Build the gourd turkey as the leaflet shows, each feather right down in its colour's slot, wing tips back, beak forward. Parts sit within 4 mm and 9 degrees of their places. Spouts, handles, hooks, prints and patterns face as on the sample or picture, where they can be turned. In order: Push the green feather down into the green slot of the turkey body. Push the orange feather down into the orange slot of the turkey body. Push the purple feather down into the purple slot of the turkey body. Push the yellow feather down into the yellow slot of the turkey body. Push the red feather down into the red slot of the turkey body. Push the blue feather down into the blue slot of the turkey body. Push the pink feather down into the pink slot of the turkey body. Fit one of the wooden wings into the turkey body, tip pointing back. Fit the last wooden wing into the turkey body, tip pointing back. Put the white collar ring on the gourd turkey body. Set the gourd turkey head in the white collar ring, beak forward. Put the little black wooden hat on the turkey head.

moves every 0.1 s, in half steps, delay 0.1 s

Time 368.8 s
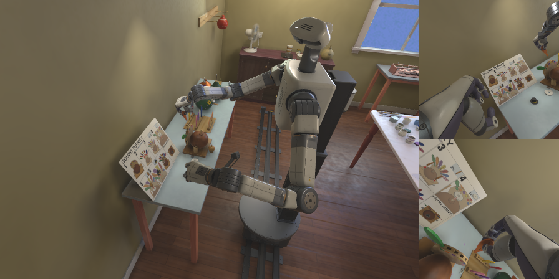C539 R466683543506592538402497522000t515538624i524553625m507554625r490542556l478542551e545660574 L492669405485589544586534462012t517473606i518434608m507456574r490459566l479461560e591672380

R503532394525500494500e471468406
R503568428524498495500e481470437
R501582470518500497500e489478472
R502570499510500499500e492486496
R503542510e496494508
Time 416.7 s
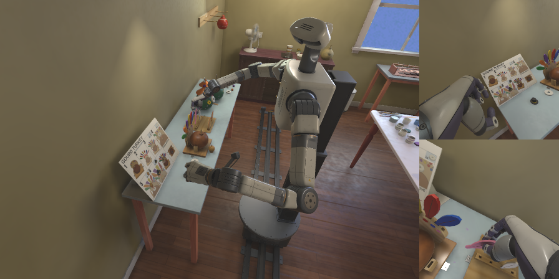C539 R482710591493596474403499525000t515539624i524554626m506554625r490542556l478542551e585645629 L492669405484588544586534462012t517473606i518434608m507456574r490459566l479461560e591672381

R500484485458500513500
R501486483459502510500
R499490484459502510500
R498498480467500508500
R495506478477500507500
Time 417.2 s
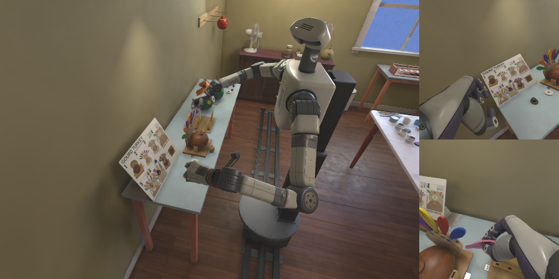C539 R482706586484582445403499526000t515539624i524554626m506554625r490542556l478542551e590646630 L492669405484588544586534462012t517473606i518434608m507456574r490459566l479461560e591672381

R496510480487500504500
hold
R499502496
hold
hold
R499502498501506504500
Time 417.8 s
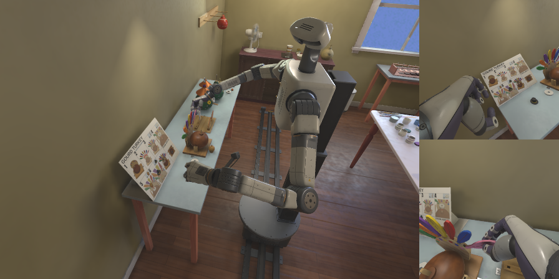C539 R481707583481574436403498526000t515539624i524554626m506554625r490542556l478542551e590648629 L492669405485588544586534462012t517473606i518434608m507456574r490459566l479461560e591672381

R501502496500508506500e503494503
R502504493500506506500
R500502494
R498504492
R497504490
